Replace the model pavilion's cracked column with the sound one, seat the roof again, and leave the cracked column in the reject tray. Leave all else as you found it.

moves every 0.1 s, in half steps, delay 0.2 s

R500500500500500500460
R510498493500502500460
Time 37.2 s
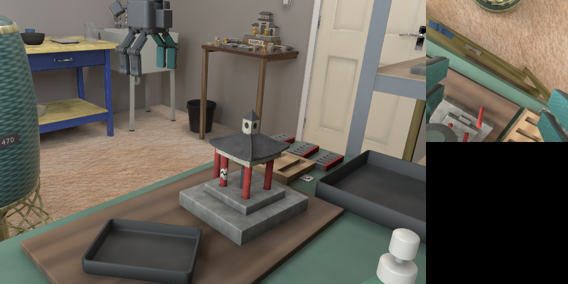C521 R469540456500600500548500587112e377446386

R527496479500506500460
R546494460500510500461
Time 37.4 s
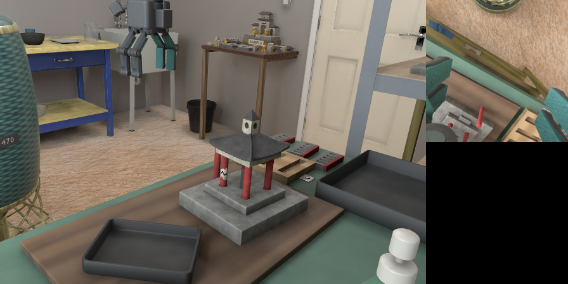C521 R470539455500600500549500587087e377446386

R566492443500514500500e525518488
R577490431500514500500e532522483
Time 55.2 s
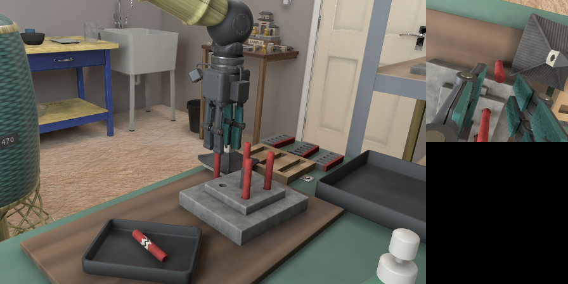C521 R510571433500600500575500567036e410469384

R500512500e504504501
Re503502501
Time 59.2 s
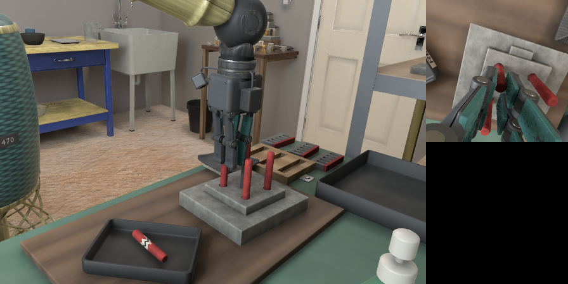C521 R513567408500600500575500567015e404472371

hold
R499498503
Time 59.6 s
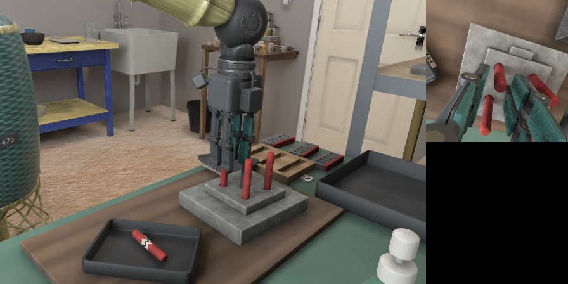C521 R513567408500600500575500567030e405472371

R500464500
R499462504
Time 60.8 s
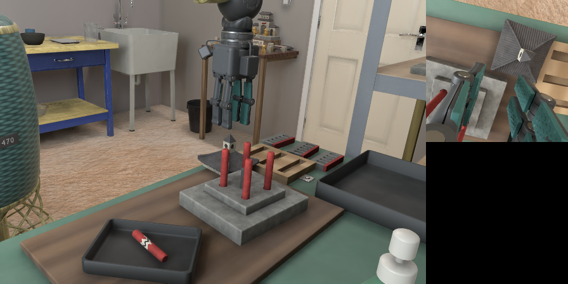C521 R514560446500600500575500567040e412467394

R502534531e519510519
R501522508e509508503
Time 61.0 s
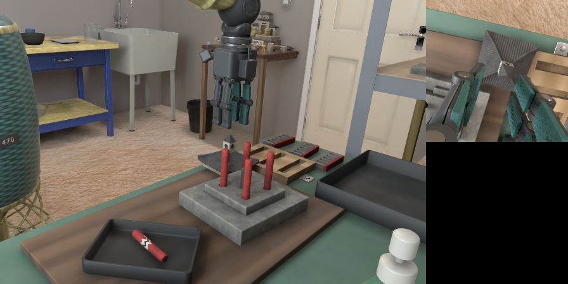C521 R515563453500600500575500567040e414467396

R500508500e503504497
Re501502497
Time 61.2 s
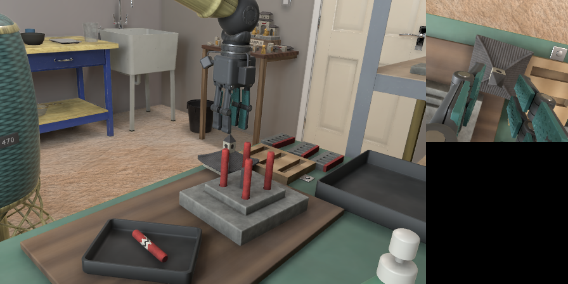C521 R515567455500600500575500567040e416469399

R500500500
hold
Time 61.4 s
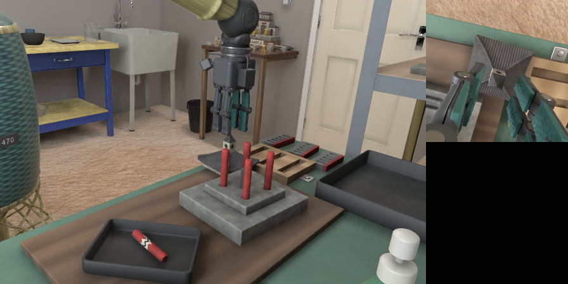C521 R515567455500600500575500567040e416469399

R500502500
R500518500
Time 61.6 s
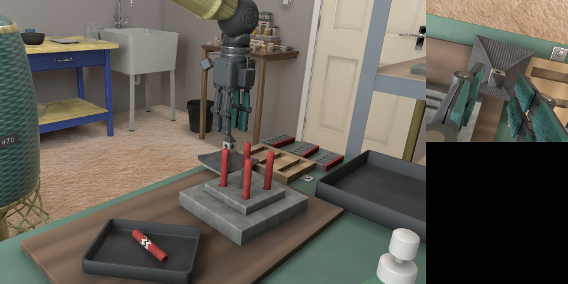C521 R515567455500600500575500567040e416469399

R500536500
R500544500
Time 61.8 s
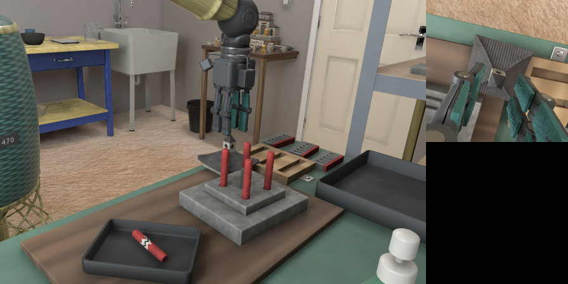C521 R515568455500600500575500567040e417469399

R500538500500502500500e513514500
R498528501e510512497
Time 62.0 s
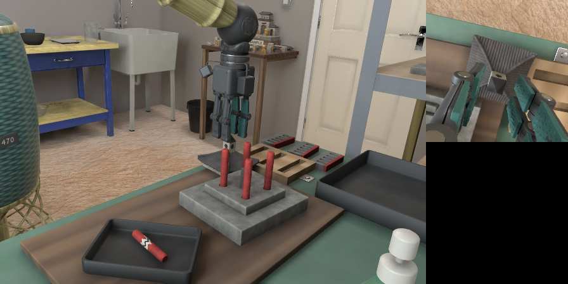C521 R515573455500600500575500567040e418471399

R500516500
R500506500
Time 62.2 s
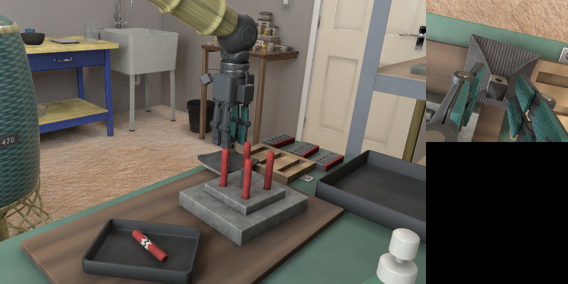C521 R515576455500600500575500566040e419472399

hold
R500500500500500500460
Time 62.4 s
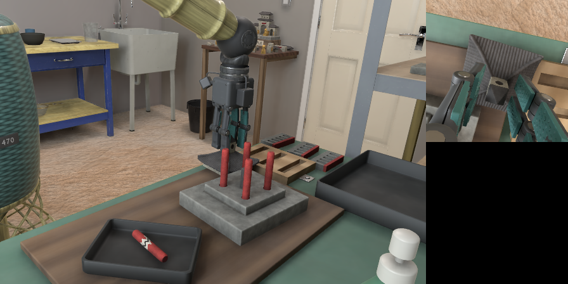C521 R515578455500600500575500566040e420472399

hold
R500500500
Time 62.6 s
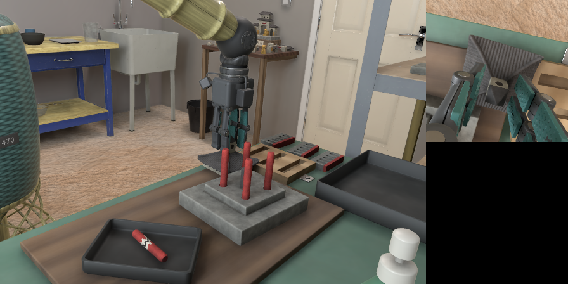C521 R515578455500600500575500566038e420472399

hold
hold
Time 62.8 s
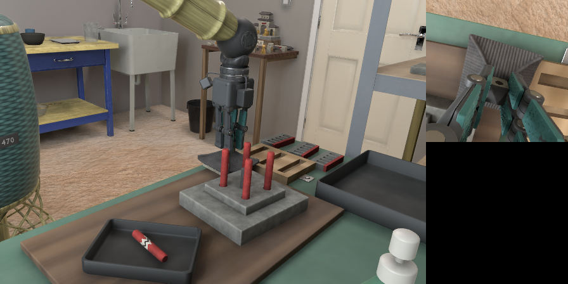C521 R515578455500600500575500566021e420473399

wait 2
R498488501
R498474501
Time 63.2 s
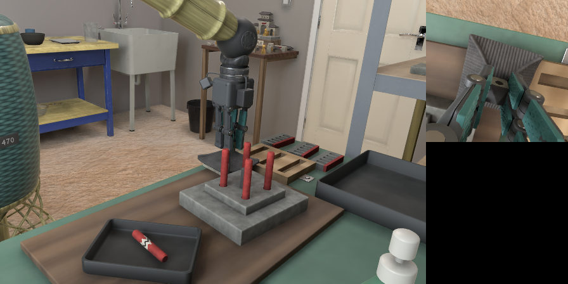C521 R515578455500600500575500566021e420473399

R500448500
R500426500e480478498
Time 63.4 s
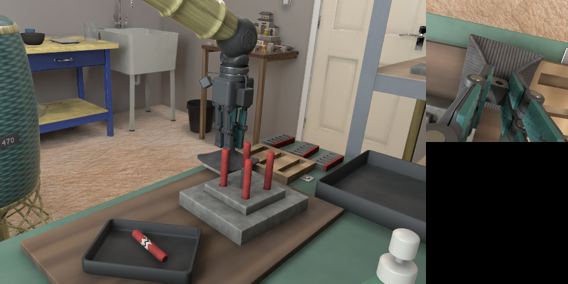C521 R515577455500600500575500566021e419472399

R501410491e475476493
R503406478e474476490
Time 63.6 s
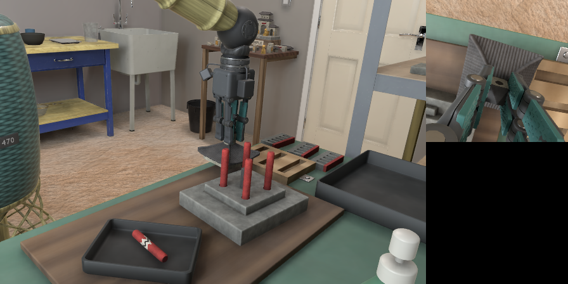C521 R515570455500600500575500566021e418470399

R505410458e472482480
R508422441e474488471
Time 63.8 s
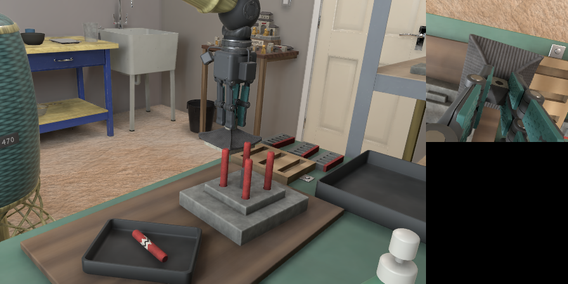C521 R515561454500600500575500566021e415468398

R509440424e478494463
R512454412e480498458
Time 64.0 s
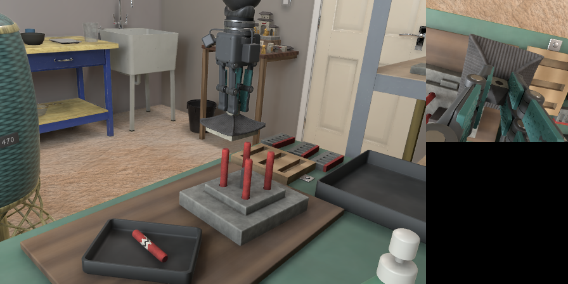C521 R516550447500600500575500566021e411465395

R512464408e484504457
R514470405e486508456
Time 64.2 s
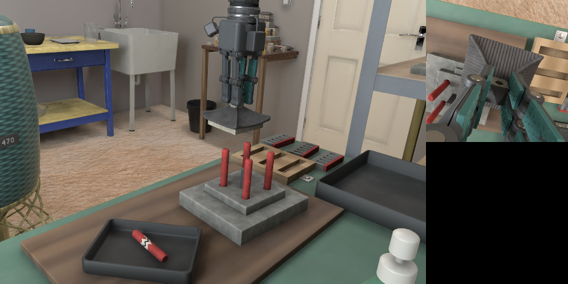C521 R517545437500600500575500566021e409465390

R512474406498498501500e487508460
R512476408e490510461
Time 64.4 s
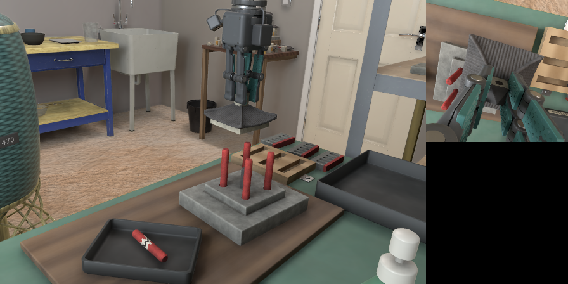C521 R518542427500600500575500566021e407466385

R508492428
R507508449
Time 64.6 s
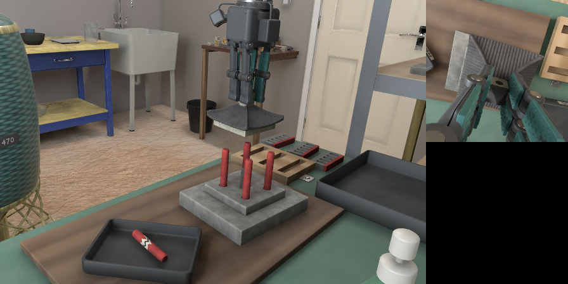C521 R520539417500600500575500567021e406467381

R504520473
R502522493
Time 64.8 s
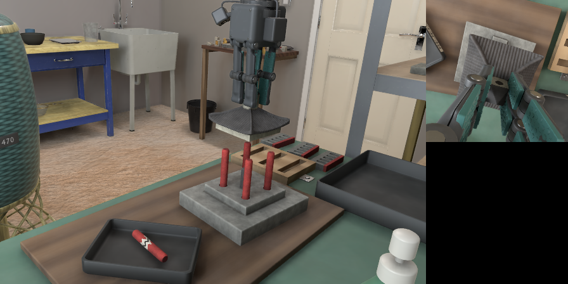C521 R520541411500600500575500567021e406468378

R499520503
R499514503
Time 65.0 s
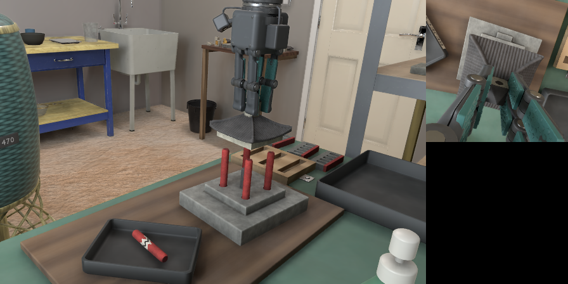C521 R521543410500600500575500567021e406469378

hold
hold
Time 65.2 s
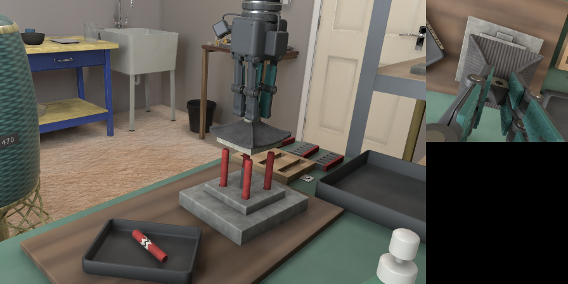C521 R521545410500600500575501567021e406469378

hold
hold
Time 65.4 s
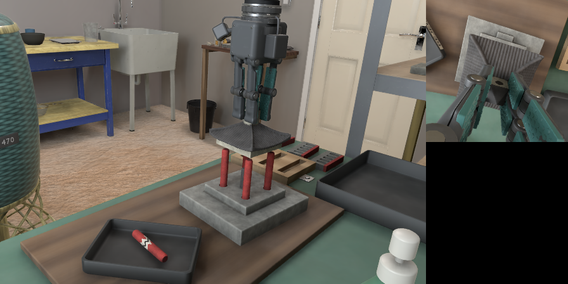C521 R521545410500600500575501567021e407469378

hold
R500502500
R500508500500502500500
R501512502
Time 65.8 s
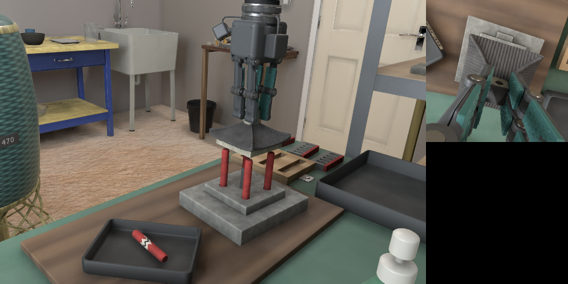C521 R521546410500600500575500567021e407470377

R499514503
R498514501
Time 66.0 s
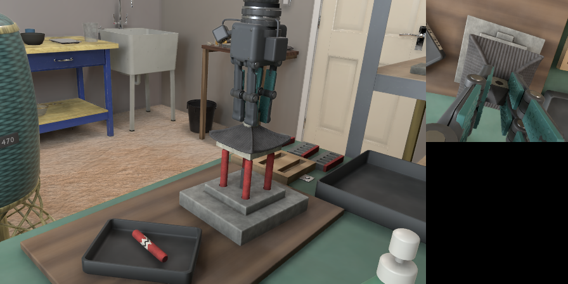C521 R521547410500600500575501566021e407470378

R498510501e501506491
R500504500
